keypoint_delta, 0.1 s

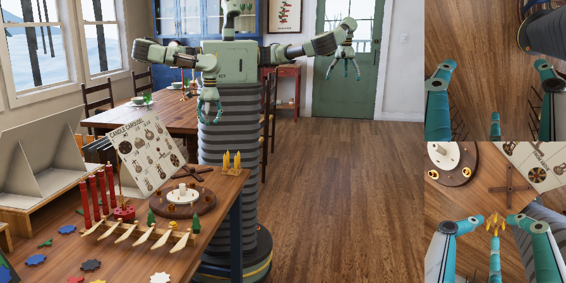R -29 413 1614, -6 100 -6, 12 7 99, 47, tips 0 -32 147, 27 16 147, -27 15 147. L 644 284 1916, 0 100 -1, -100 0 -10, 142, tips 0 82 147, 71 -41 147, -71 -41 147. Base. Camera 672, -1 30 95, 100 3 0

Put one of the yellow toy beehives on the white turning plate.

R430486496499499491492501500t500500500i500500500m500500500 L500500500 B500500500
